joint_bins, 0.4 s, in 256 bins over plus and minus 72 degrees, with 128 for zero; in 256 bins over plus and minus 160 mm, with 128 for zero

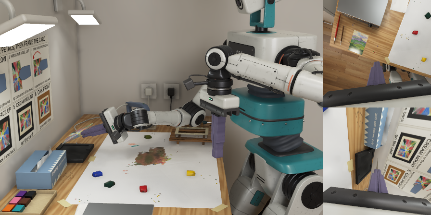R joints 31 6 -34 79 135 80 -28, 657 -270 108, 70 -63 -35, 39 -8 92, 0. L joints 78 74 -65 123 -86 103 55, 360 330 208, 0 0 -100, 12 -99 0, 0. Torso joints 339. Base. Camera 803 1374 617, -26 -94 -24, -96 27 -1

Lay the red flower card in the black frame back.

131 126 129 110 126 117 139 0 128 128 128 128 128 128 128 0 128 128 128 128
